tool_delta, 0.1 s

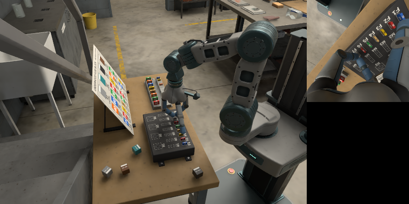R 62 664 750, 0 100 0, -98 0 -19, 0, tips 0 -10 155, 123 0 139, 0 8 153, -122 0 140. Base. Camera 745, -3 62 79, 100 5 0

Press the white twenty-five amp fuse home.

R500500507t500510494i493500506m500485491r507500505
